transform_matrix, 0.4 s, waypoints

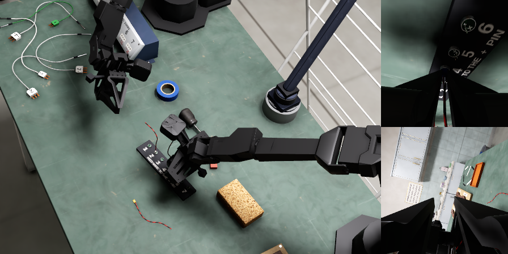R 458 -99 181, 26 96 -1, 31 -9 -95, 20. L 374 18 28, 23 -49 -84, 92 38 3, 5. Camera 817 582 1227, -37 -43 -82, -84 53 10
right matrix: 0.914 0.309 0.263 0.458 -0.245 -0.094 0.965 -0.099 0.323 -0.946 -0.011 0.181; gripper: 0.020
left matrix: -0.305 0.925 0.228 0.374 0.788 0.380 -0.485 0.018 -0.535 0.032 -0.844 0.028; gripper: 0.005

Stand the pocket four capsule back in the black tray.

right matrix: 0.914 0.309 0.263 0.458 -0.245 -0.095 0.965 -0.099 0.323 -0.946 -0.011 0.181
left matrix: -0.303 0.926 0.227 0.374 0.787 0.377 -0.488 0.018 -0.538 0.031 -0.843 0.027; gripper: 0.020
